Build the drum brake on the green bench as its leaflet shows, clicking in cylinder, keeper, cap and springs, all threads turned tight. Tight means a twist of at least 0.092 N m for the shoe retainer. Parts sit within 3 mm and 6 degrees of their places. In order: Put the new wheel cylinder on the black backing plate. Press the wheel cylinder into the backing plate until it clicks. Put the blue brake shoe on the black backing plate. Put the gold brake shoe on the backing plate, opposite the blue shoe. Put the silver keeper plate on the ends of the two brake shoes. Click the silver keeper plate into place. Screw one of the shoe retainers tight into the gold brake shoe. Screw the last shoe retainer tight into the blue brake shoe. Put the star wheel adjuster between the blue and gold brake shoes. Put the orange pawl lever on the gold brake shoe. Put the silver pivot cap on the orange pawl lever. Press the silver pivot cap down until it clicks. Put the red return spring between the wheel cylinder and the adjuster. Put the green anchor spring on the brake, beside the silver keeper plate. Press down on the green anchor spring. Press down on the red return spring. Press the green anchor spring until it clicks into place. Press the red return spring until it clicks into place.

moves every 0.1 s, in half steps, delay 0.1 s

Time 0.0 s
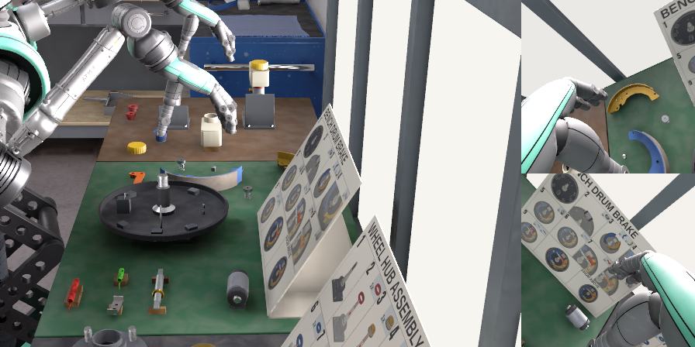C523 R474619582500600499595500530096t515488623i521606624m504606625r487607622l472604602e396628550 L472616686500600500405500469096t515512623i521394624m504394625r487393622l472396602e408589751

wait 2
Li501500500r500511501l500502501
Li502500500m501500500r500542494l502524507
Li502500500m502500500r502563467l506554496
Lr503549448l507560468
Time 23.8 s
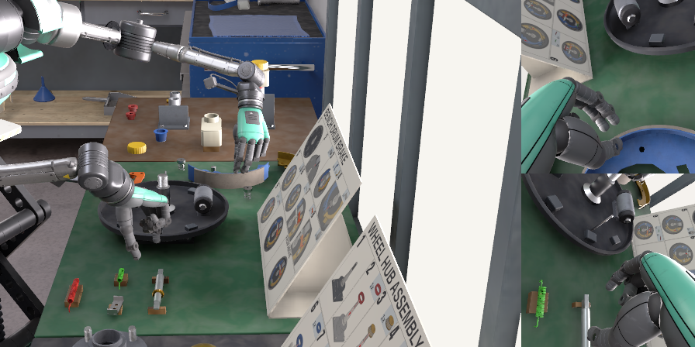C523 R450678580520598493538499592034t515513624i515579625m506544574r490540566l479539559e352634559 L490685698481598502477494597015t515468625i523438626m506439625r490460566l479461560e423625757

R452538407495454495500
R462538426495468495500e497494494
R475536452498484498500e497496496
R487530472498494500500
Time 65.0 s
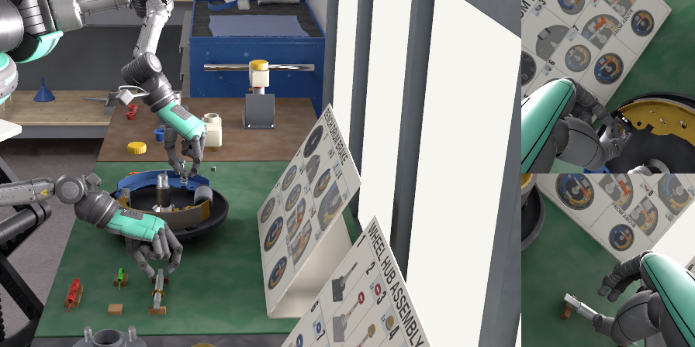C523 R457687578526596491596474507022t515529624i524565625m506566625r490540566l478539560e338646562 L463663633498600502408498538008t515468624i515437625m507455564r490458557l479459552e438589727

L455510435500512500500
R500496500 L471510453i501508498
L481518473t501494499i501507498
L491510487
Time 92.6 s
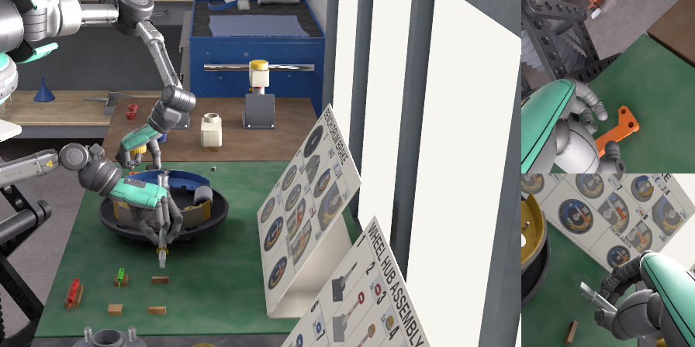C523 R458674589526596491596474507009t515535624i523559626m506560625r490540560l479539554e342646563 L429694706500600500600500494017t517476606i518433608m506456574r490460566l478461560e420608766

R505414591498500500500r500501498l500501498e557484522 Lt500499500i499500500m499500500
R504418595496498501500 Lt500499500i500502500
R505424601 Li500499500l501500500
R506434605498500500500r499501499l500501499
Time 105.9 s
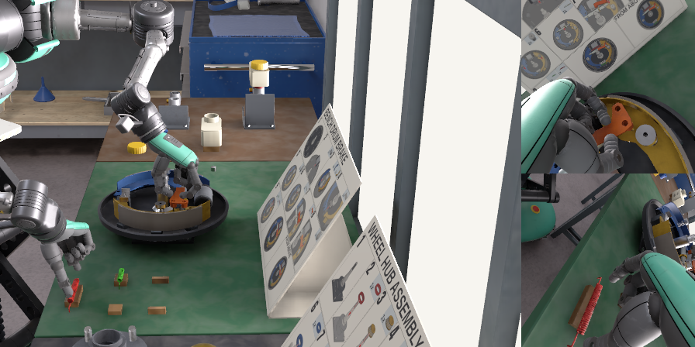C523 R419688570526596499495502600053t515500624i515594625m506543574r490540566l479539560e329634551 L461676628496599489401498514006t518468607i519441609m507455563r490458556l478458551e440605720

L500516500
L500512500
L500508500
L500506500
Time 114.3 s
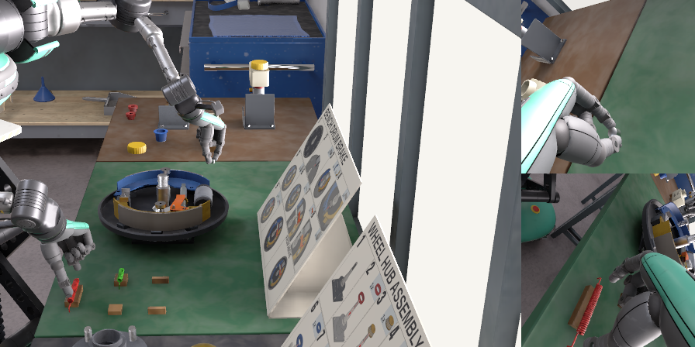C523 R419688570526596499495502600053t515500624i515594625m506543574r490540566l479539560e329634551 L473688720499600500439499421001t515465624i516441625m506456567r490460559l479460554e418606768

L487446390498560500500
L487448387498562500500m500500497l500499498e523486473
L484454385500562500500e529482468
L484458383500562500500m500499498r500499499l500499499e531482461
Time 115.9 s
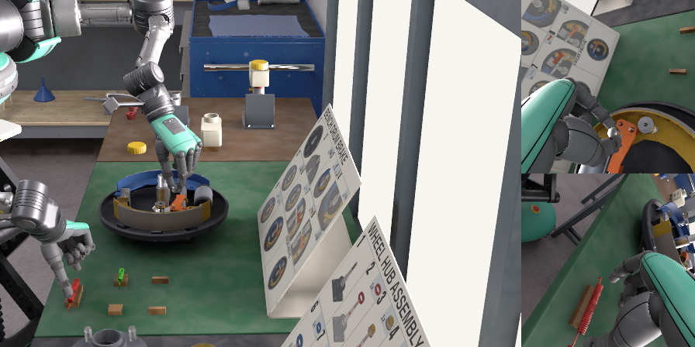C523 R419688570526596499495502600053t515500624i515594625m506543574r490540566l479539560e329634551 L460667624499600502426498567002t515465624i516441625m506455563r490457556l478458551e439599725

L499520494
L500508500
hold
hold
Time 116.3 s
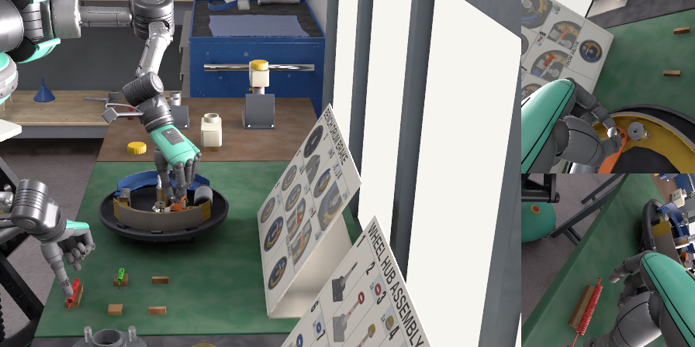C523 R419688570526596499495502600053t515500624i515594625m506543574r490540566l479539560e329634551 L460671623499600501426498568002t515465624i516441625m506455563r490457556l478458551e440601722

L498502500498500498500
L498504500496500499500
L498506500496500499500
L500506502
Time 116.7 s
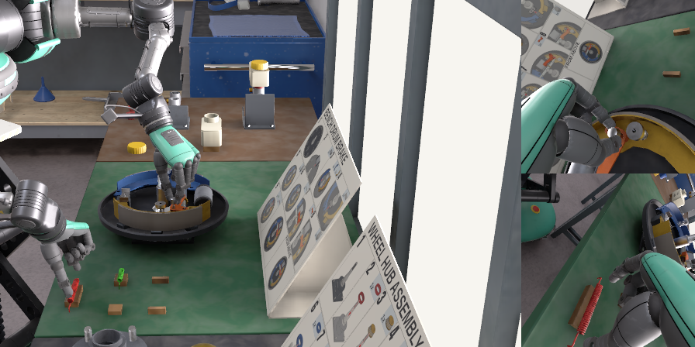C523 R419688570526596499495502600053t515500624i515594625m506543574r490540566l479539560e329634551 L460672623499600499426500568002t515465624i516441625m506455563r490457556l478458551e440602723

L500506502
L500506500
L500506500
L500506500
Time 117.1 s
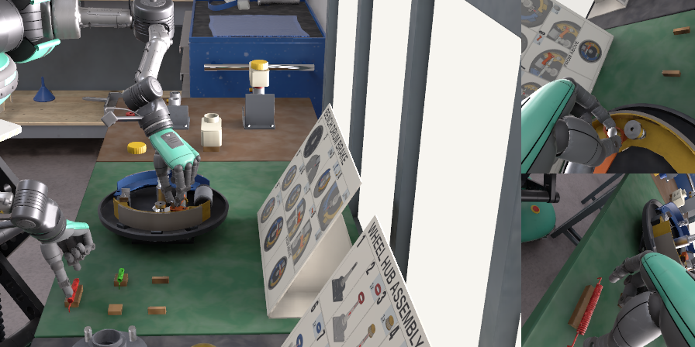C523 R419688570526596499495502600053t515500624i515594625m506543574r490540566l479539560e329634551 L460673623500600499426500568002t515465624i516441625m506455563r490457556l478458551e440603723

L500506500
hold
hold
L500500500
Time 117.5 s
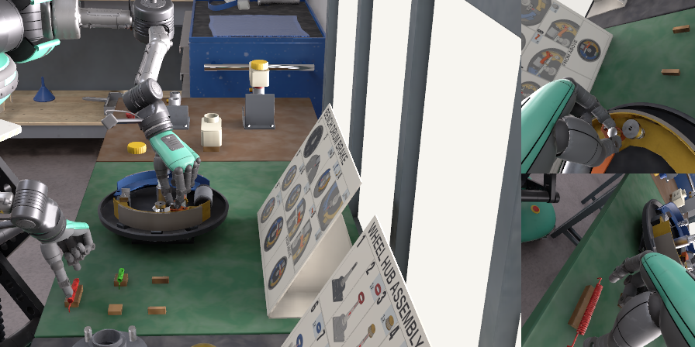C523 R419688570526596499495502600053t515500624i515594625m506543574r490540566l479539560e329634551 L460674623499600499426500568002t515465624i516441625m506455563r490457556l478458551e440603723

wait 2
Lt501494498i501505498
Lt500501500i500501500
Li500499500
Lt500501500i500499500
Lt500502500i500498500
Lt500503500i499497500
Lt500505500i499495500m500502503r500502504l500501503
Lm500502505r500501504
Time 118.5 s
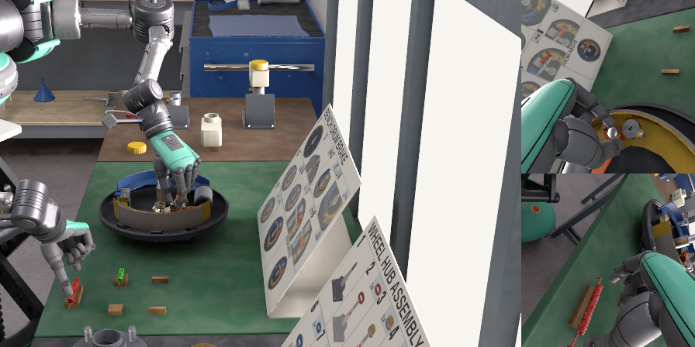C523 R419688570526596499495502600053t515500624i515594625m506543574r490540566l479539560e329634551 L460674623499600499426500568007t515468624i516438625m506455563r490457556l478458551e440603723

Lm500501508r500502507l501502506
Lr500500504l500501503
L500496500m500500504r500500503l500500503
L500490500m500500502r500500502l500500502
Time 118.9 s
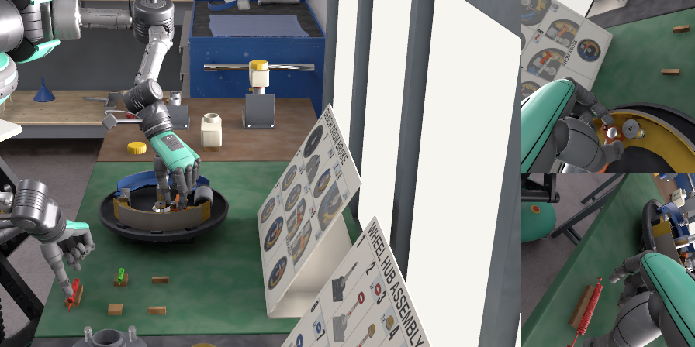C523 R419688570526596499495502600053t515500624i515594625m506543574r490540566l479539560e329634551 L460674623499600499426500568012t515472624i515434625m506457570r490459562l478460556e440603723

L502484498m500500502r500500502
L507480495r500500502l501500501
L514482487502500502500m500499502l501500501
L519490482504500501500r500501501
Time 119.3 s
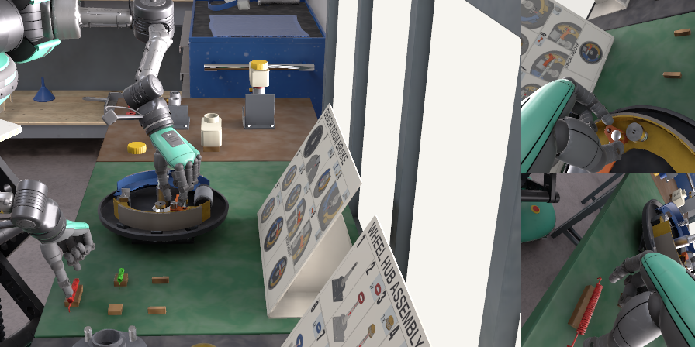C523 R419688570526596499495502600053t515500624i515594625m506543574r490540566l479539560e329634551 L460672622499600499426500568012t515472624i515434625m506457573r490459565l478460558e440602723

L517500484504500501500l500501501
L511506492
L504510497e500498492
L500510502l501500500
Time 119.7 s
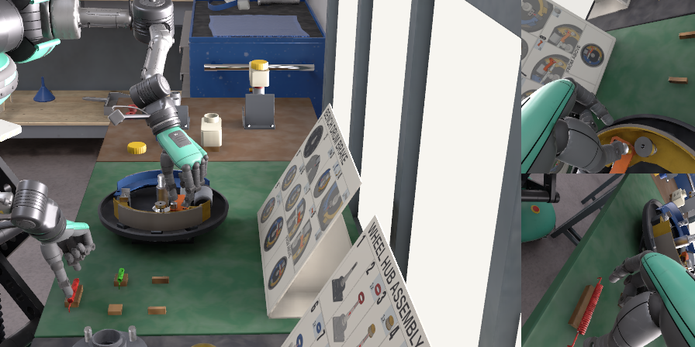C523 R419688570526596499495502600053t515500624i515594625m506543574r490540566l479539560e329634551 L464671619498600501426498568012t515472624i515434625m506456574r490460566l478461560e440602719

L500514502
L500520502
L500528502
L502534502
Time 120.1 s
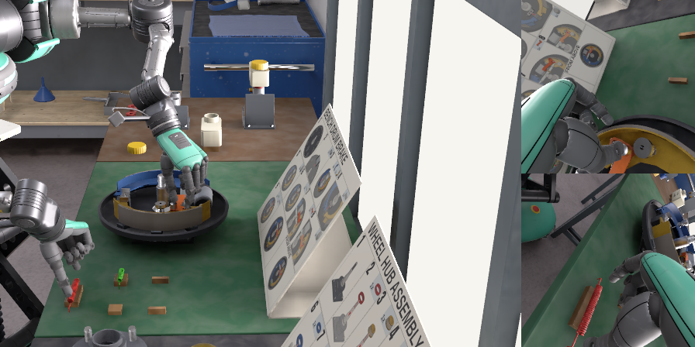C523 R418688570527596499495503600053t515500624i515594625m506543574r490540566l479539560e329634551 L464672619499600501426498568013t515472624i515434625m506456574r490460566l479461560e440602718

L502536502
L503536504t501499500
L503532504t502499501
L503524504
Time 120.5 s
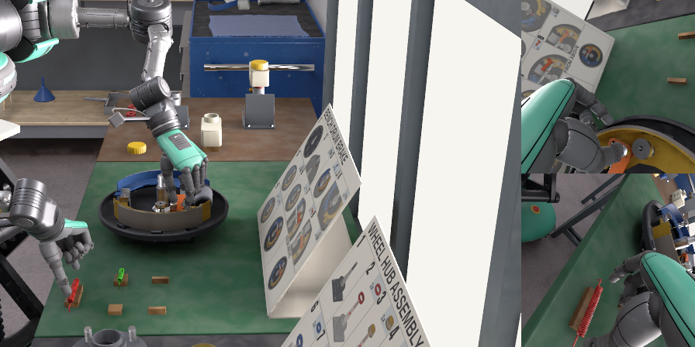C523 R418688570527596499495503600053t515500624i515594625m506543574r490540566l479539560e329634551 L464672619498600501426498568014t514473624i515434625m506456574r490460566l479461560e440602718

L501510504
L501494504t502499501
L500480502t502499500
L500474502t501500500
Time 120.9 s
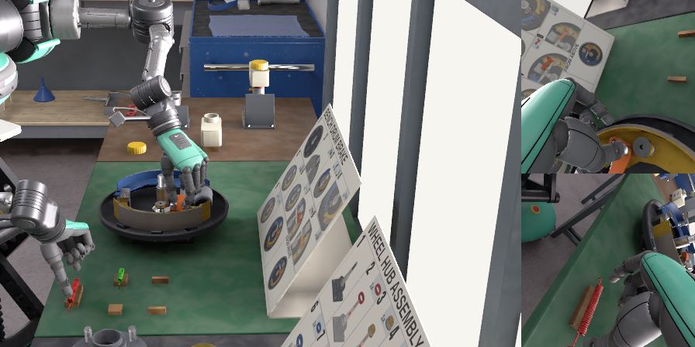C523 R419688570526596499495502600053t515500624i515594625m506543574r490540566l479539560e329634551 L464672619497600502426497568012t515472625i515434625m506456574r490460566l479461560e440602718

L498480502t499500500
Lt499501500
hold
L500500500
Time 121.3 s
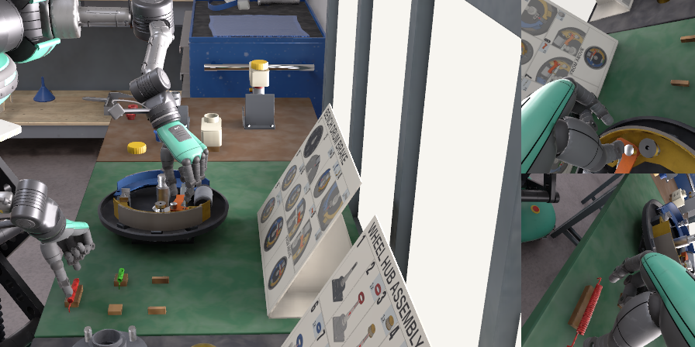C523 R419688570526596499495502600053t515500624i515594625m506543574r490540566l479539560e329634551 L464668619498600501426498567012t515472625i515434625m506456574r490460566l479461560e440601719

hold
R500506502
R500516502500498502500
R500522502
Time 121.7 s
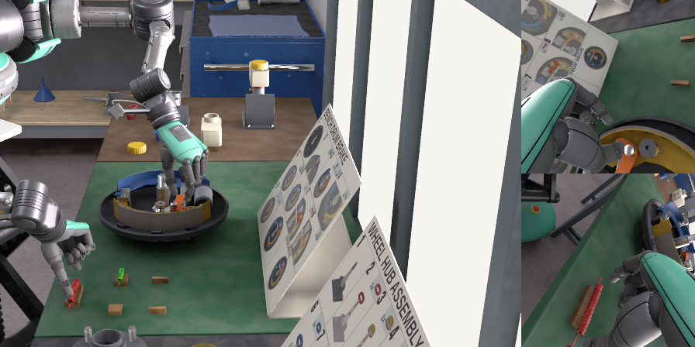C523 R419689570526596499495502600053t515500624i515594625m506543574r490540566l479539560e329634551 L464668619498600501426498567013t515473625i515434625m506456574r490460566l479461560e440601719

R500520500
R500514500
hold
hold
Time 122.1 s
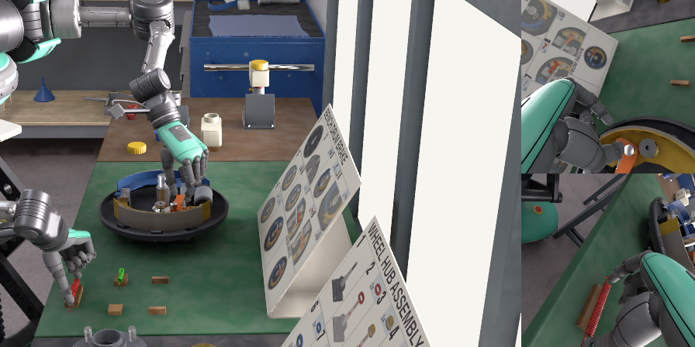C523 R419693570525597500494502600053t515500624i515594625m506543574r490540566l479539560e330635552 L464668619498600501426498567013t515473625i515434625m506456574r490460566l479461560e440601719

hold
Rt500506500i500494500 L498482513t500499500i500501500
L499466529e497480529
Rt500506500i500494500 L498458555500502500500e492476556
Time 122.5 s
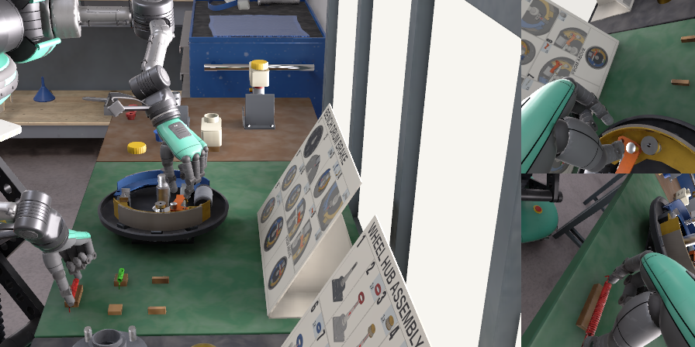C523 R419693570525597500494502600049t515503624i515590625m506543574r490540566l479539560e330635552 L464665621499600501426498568012t515472625i515434625m506456574r490460566l479461560e440600720

Rt500502500i500498500 L497462582e485480582
Rt500506501i500494501m500500499r500500499l500500499 L497466602500502500500e475486603
Rt500510500i500489500m500500497r500500497l500500497 L497474613500504502500e464494611
Rt500513500i501487500l501500497 L496482617e454500611
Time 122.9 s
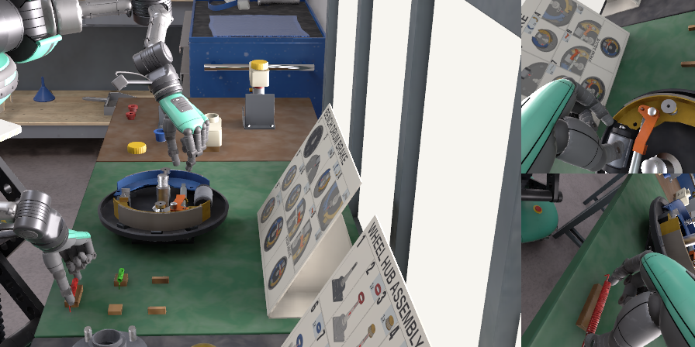C523 R419693570525597500494502600046t515505624i515588625m506543574r490540566l479539559e330635552 L463658639499600501427499569012t515472625i515434625m506456574r490460566l479461560e437596737

Rm500500497r500500497 L496486619500504502500
R500490500m500500497r500500497l501501497 L496490621502504500500
R500478502t501513500m500500497r500500497 L496492621
R509460513m500500497r500500497l500500498 L496498621502502502500
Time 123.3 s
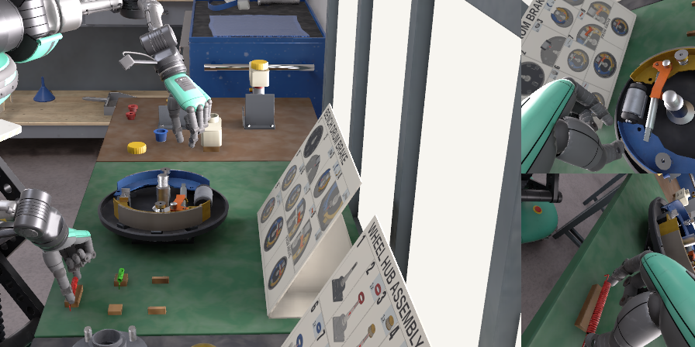C523 R419692570525597500494502600045t515505624i515587625m506543570r490540562l479540555e330635552 L463655664499600501429499570012t515472625i515434625m506456574r490460566l479461560e425597760

R517446527m500500497r500500497l500500498 L496502621500504502500
R532434549 L496508619500504502500
R543428567m500500497r500501497l500501498e544486504 L495514615
R551428578 L497522600502502500500
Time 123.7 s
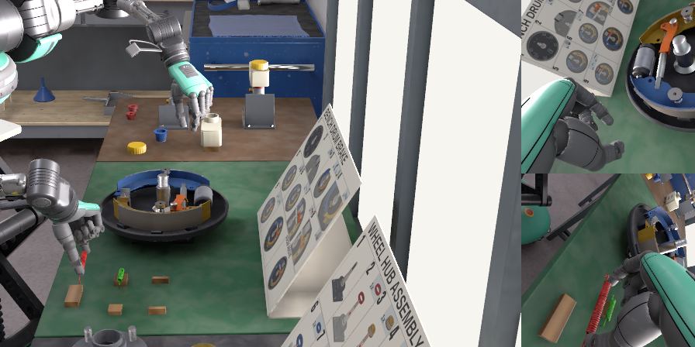C523 R424680578526597499494502600045t515505624i515587625m506543566r490540559l479540553e333633552 L462656689499600501431499572012t515472625i515434625m506456574r490460566l479461560e406602778

R554434581 L499528582
R555440585m500501498r499501499l500501499 L500530553500502502500e460512514
R557444587 L499528527e479510506
R560450588 L500516510
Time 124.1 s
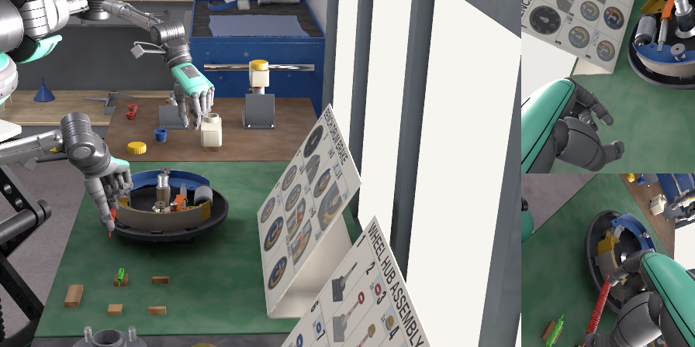C523 R436666596525597499494503600045t515505624i515587625m506544563r490541557l478541551e346631555 L461662704498600501432498573012t515472625i515434625m506456574r490460566l479461560e391605785

R560452590502502498500m500501500r500502499
R561462594
R563468596e576478557
R563480598e573476563
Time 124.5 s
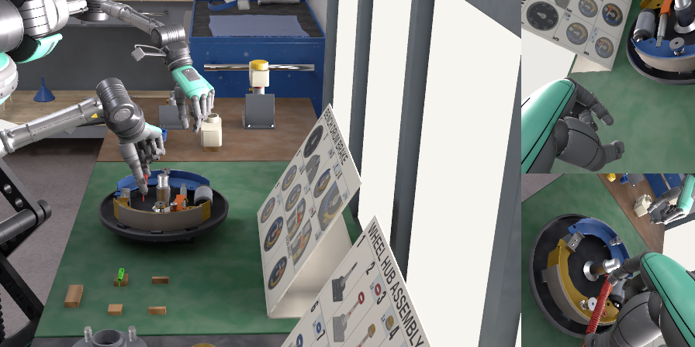C523 R449657615526597499495502600046t515505624i515587625m506545563r490543556l478542551e363629565 L461663705498600501432498573012t515472625i515434625m506456574r490460566l479461560e391606785

R563496596
R560524592
R554546581
R537566556
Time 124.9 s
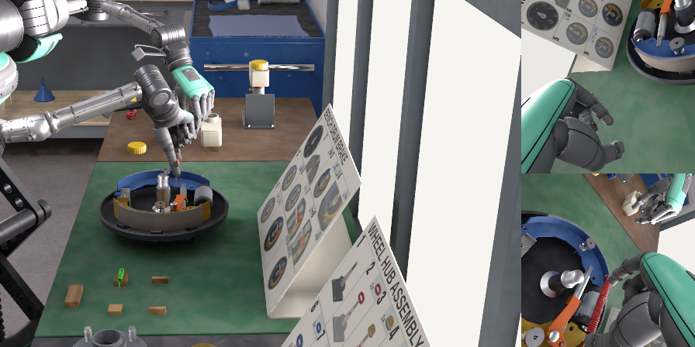C523 R462658635525597499495502600046t515505624i515587625m506545563r490543556l478542551e377625580 L461663705498600501432498573012t515472625i515434625m506456574r490460566l479461560e391605785

R520572531
R509562513
R503542506
R502522500
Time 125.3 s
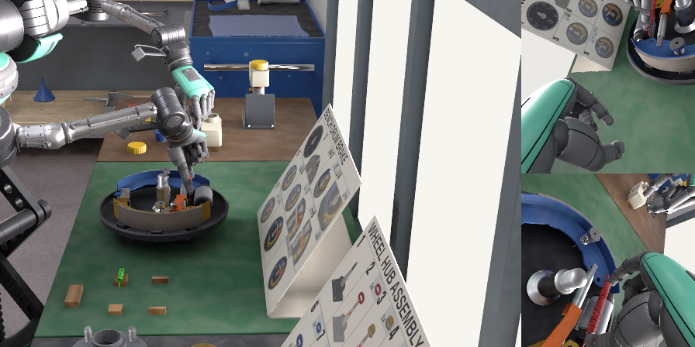C523 R467672642526597499495502600046t515505624i515587625m506545563r490543556l478542551e381628590 L461663705498600501432498573012t515472625i515434625m506456574r490460566l479461560e391606785

hold
hold
hold
R500500500498504502500
R502502500497508505500
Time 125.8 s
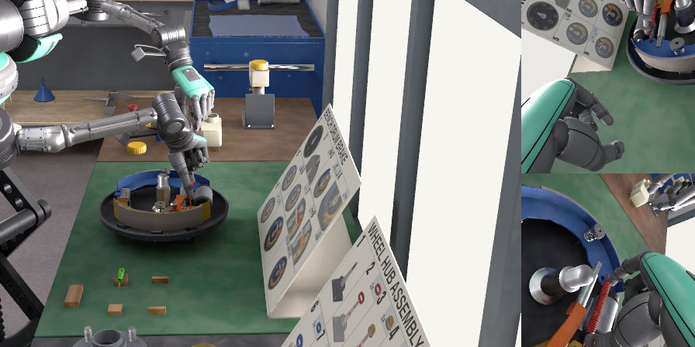C523 R467673642526597499495502600046t515505624i515587625m506545563r490543556l478542551e381629591 L461663705498600501432498573012t515472625i515434625m506456574r490460566l479461560e391606785

R502504500
R500506500
R500506500
R500506500
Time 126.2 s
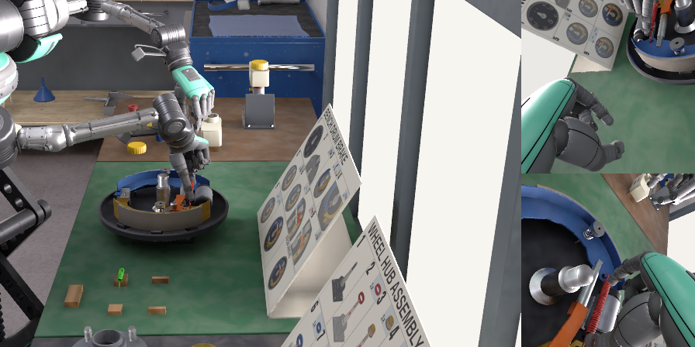C523 R467674642524597497498503600046t515505624i515587625m506545563r490543556l478542551e381629591 L461663705498600501432498573012t515472625i515434625m506456574r490460566l479461560e391606785

R500506500
R498508500
R498506500
R500504498
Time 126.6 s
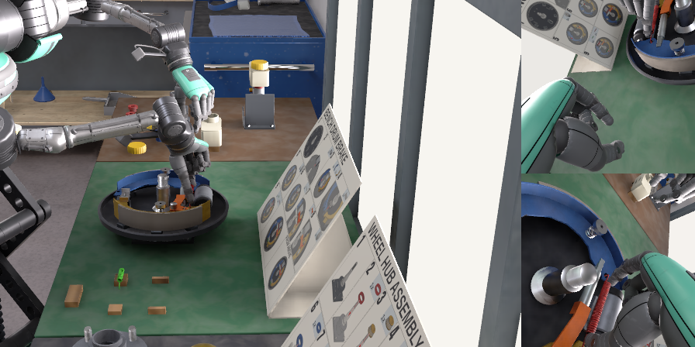C523 R467676642524597497498503600046t515505624i515587625m506545563r490543556l478542551e381630592 L461663705498600501432498573012t515472625i515434625m506456574r490460566l479461560e391606785

hold
hold
hold
Rt501506500i500494500 L500500500
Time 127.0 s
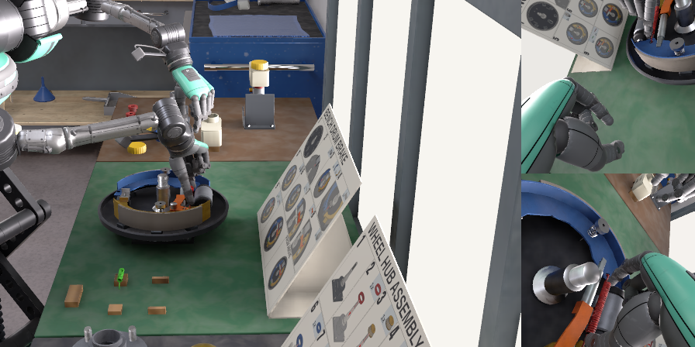C523 R467676642524597497498503600046t515505624i515587625m506545563r490543556l478542551e381630592 L461663705498600501432498573012t515472625i515434625m506456574r490460566l479461560e391606785

Rt500501500i500500501
Rt500499500i500501500
Rt500498500i500501500
Rt500498500i500502500
Rt500498500
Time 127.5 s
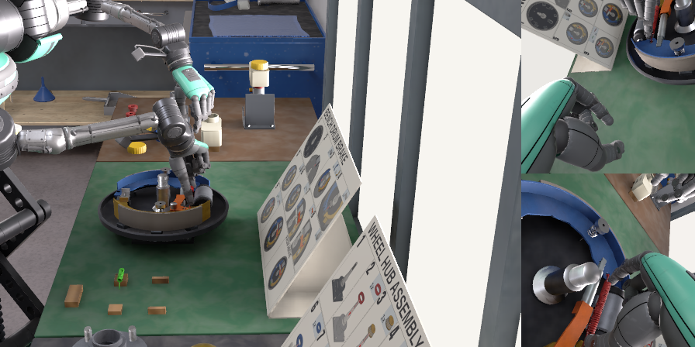C523 R467676642524597497498503600049t515504624i515589625m506545563r490543556l478542551e381630592 L461663705498600501432498573012t515472625i515434625m506456574r490460566l479461560e391606785

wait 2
R500496500
R500490500
R500484500i500501500m500499502r500499502l500499501
R498480500m500499506r500498504
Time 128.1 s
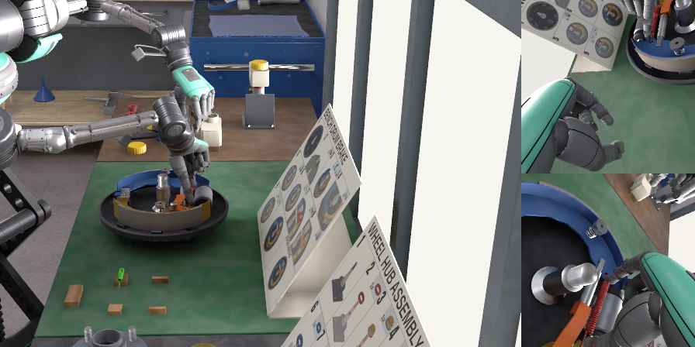C523 R467675642524597497498503600051t515502624i515591626m506545563r490543556l478542551e381630592 L461663705498600501432498573012t515472625i515434625m506456574r490460566l479461560e391606785

R498482500r500497505l501498505
Rm500500506r500499506l501499504
Rm500500505r500500504
Rm500500504r500501503l500500502
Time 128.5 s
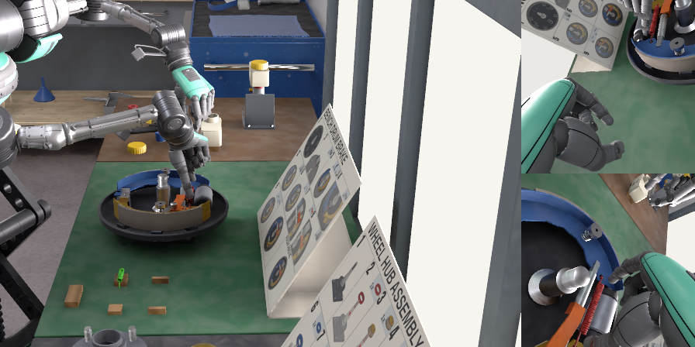C523 R467673642524597497498503600051t515502624i515592626m506544570r490541562l479540556e381629591 L461663705498600501432498573012t515472625i515434625m506456574r490460566l479461560e391605785

Rm500500503r500500502
R497492493t500506500i500496500r500499503l500499503e500492490 L499494492t500505500i500495500
R490480478500500502500t500511500i500490500r500499502 L494486479500498498500t500511500i500489500
R479474455501500506500t500511500i500490500 L490484459497494496500
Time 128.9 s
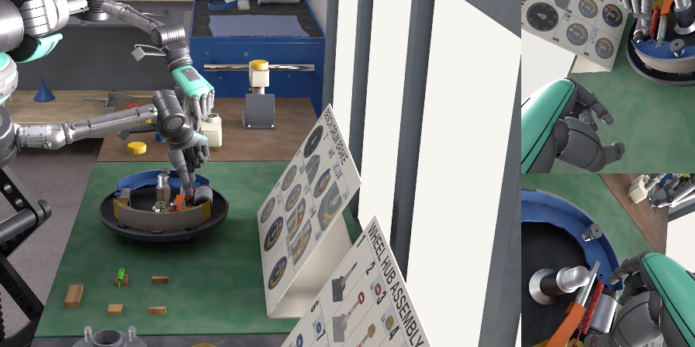C523 R467671641524597497498503600047t515505624i515589626m506544574r490540566l478539558e381628590 L461662704498600501431498573016t515475625i515432625m506456574r490460566l479461560e391605785

R467476433501500508500t500504500i500497500 L484490438495492495500
R460480416500498510500t500499500 L481500420495490493500
R453484405500498512500t500503500i500496500m500500499r500500499 L479508410495488493500
R450492399500498512500t500501500i500499500m500499500r499500500 L478514406493488493500
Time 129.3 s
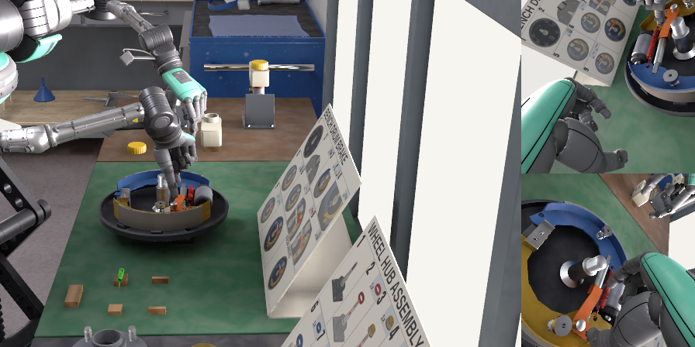C523 R459666626518598498497503600038t515511624i515584626m506544574r490540566l478539559e377628581 L458661690502600498427503568028t515482625i515423625m506456574r490460566l479461560e397604783

R450500398500498512500t500501500r499500500e461496444 L478518406493488493500
R450510398500496512500t501506499i501495499m500500499r500500499l501501499e462494452 L480522414495488493500
R452520397498496513500t500501500i500498500m500501500r501500500l501500500e464498460 L482526428495490493500
R453536405499498515500t500506500i500493500m500500499r501500499l500500499e468504469 L486524448495492495500
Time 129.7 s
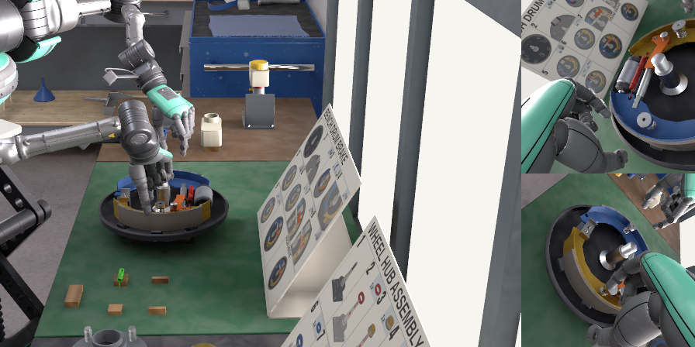C523 R448667604510599498495502600030t515516624i515579625m506543573r490540565l479539559e368627569 L454665671508600494422509562028t515483625i515423625m506456574r490460566l479461560e413603773

R457556414501498514500t500497500i500502500m500500501r500500501l500500501 L492524467e533500469
R467566431500498510500 L497516482
R479570453500498508500
R487564476499498506500
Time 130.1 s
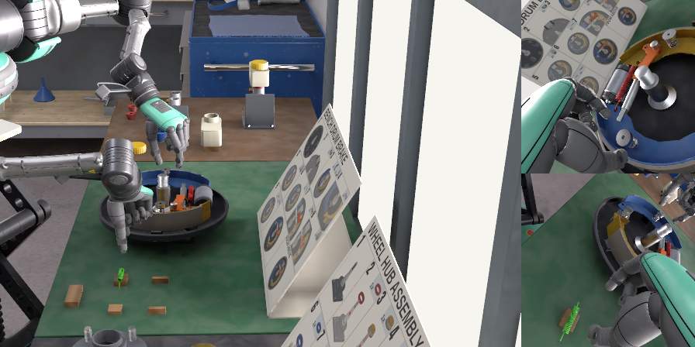C523 R439679587502600499494501600032t515514624i515580625m506544574r490540566l479539559e362629564 L452670664509599493420512559028t515483625i515423625m506456574r490460566l479461560e421603766

R494546491
R497528496
R500512498
R500502500
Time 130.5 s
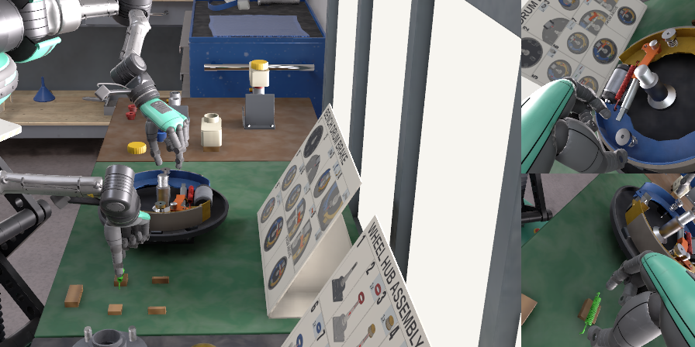C523 R438688585500600499493501600034t515513624i515580625m506544574r490540566l479539560e362632566 L452670664509599493420512559028t515483625i515423625m506456574r490460566l479461560e421603765

hold
hold
R500510500498502500500
R500520500
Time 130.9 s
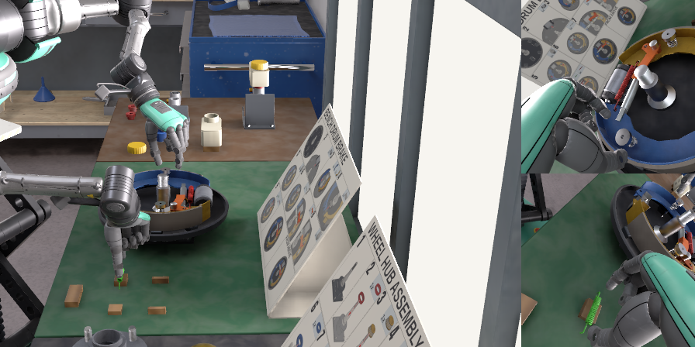C523 R438688585500600498493502600034t515513624i515580625m506544574r490540566l479539560e362632566 L452670664509599493420512559028t515483625i515423625m506456574r490460566l479461560e421603765

R500522500
R500516500
hold
R500502502
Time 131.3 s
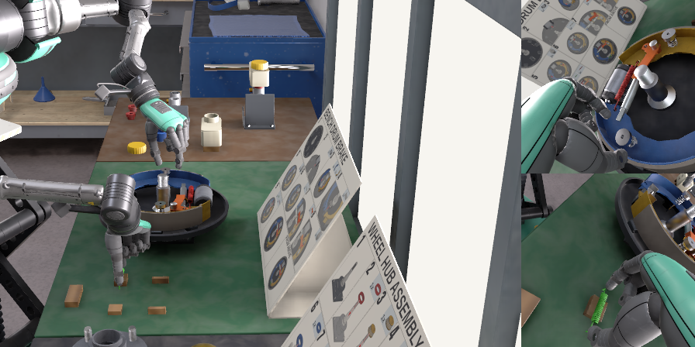C523 R438693585500600498494502600034t515513624i515580625m506544574r490540566l479539560e362634567 L452670664509599493420512559028t515483625i515423625m506456574r490460566l479461560e421603765

hold
hold
Rt500503500i500497500
Rt500505500i500495500
Rt500505500
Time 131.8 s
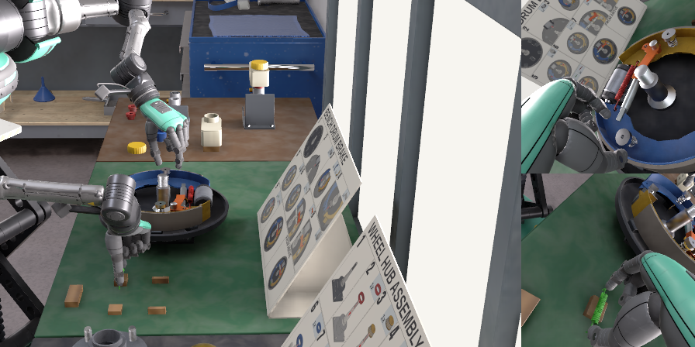C523 R438693585500600498494502600031t515515624i515579625m506544574r490540566l479539560e362634567 L452670664509599493420512559028t515483625i515423625m506456574r490460566l479461560e421603765

Rt500504500i500495500
Rt500503500i500495500
Rt500499500i500499500
Rt500504500i500496499m500500499r500500499l500500499
Rt501509499i501491498m500500497r500500497l500500497
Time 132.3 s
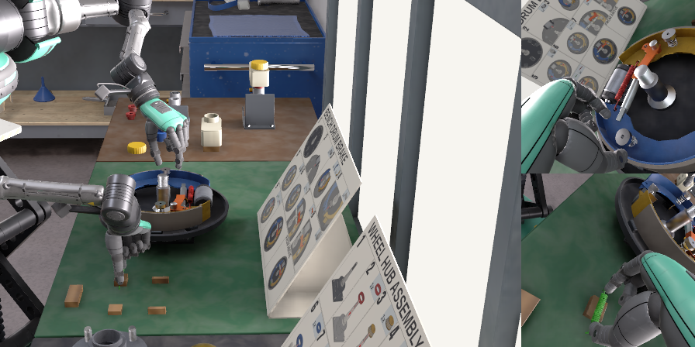C523 R438693585500600498494502600027t515518624i515575626m506544574r490540566l479539560e362634567 L452670664509599493420512559028t515483625i515423625m506456574r490460566l479461560e421603765

R498498500t501511498i501489498l501500497
R498490500m500500497r500500497
R498476502t500510498i501490498m500500497r500500497l501501498
R498456509m500500497r500500497l501501498
